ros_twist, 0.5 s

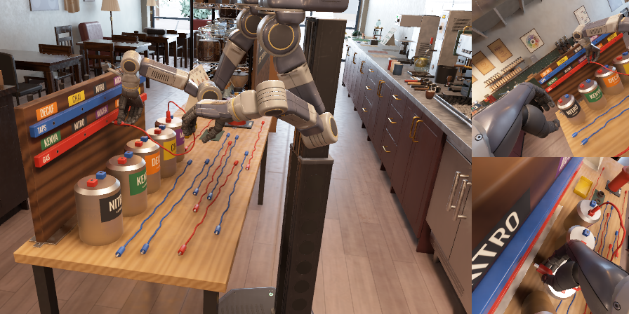R 556 -232 272, 31 34 -89, -24 -88 -42, 11, tips 15 31 126, 21 58 127, 3 56 126, -13 51 122, -28 50 109. L 285 269 395, 37 -30 -88, -78 41 -47, 26, tips 15 -26 125, 21 -67 125, 4 -68 125, -12 -68 121, -28 -70 109. Base. Camera 327 1263 734, -13 -92 -37, -99 12 4

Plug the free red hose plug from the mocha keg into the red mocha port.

right_twist: {linear: {x: 0.035, y: -0.013, z: 0.007}, angular: {x: 0.04, y: 0.10, z: 0.05}}
right_gripper: {position: 0.000}
right_thumb: {thumb_x: 0.000, thumb_y: 0.000, thumb_z: 0.000}
right_index: {index_x: 0.000, index_y: 0.000, index_z: 0.000}
right_middle: {middle_x: 0.000, middle_y: 0.000, middle_z: 0.000}
right_ring: {ring_x: 0.000, ring_y: 0.000, ring_z: 0.000}
right_little: {little_x: 0.000, little_y: 0.000, little_z: 0.000}
left_twist: {linear: {x: 0.000, y: 0.000, z: 0.000}, angular: {x: 0.00, y: 0.00, z: 0.00}}
left_gripper: {position: 0.027}
left_thumb: {thumb_x: 0.000, thumb_y: 0.000, thumb_z: 0.000}
left_index: {index_x: 0.000, index_y: 0.000, index_z: 0.000}
left_middle: {middle_x: 0.000, middle_y: 0.000, middle_z: 0.000}
left_ring: {ring_x: 0.000, ring_y: 0.000, ring_z: 0.000}
left_little: {little_x: 0.000, little_y: 0.000, little_z: 0.000}
cmd_vel: {linear: {x: 0.000, y: 0.000}, angular: {z: 0.000}}
